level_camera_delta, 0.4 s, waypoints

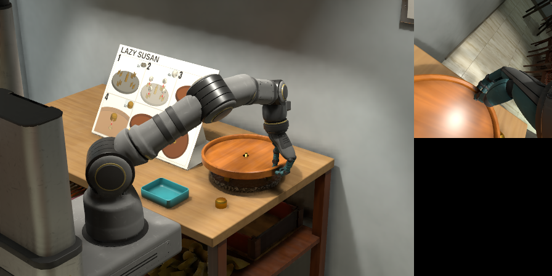R 176 844 1645, -29 90 33, 59 44 -68, 5, tips 13 32 104, 20 48 105, 5 50 105. Base. Camera 917, -1 42 91, 100 1 0

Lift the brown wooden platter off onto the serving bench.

R500464500502500502495t507542468i495477487m498477485 B500500500
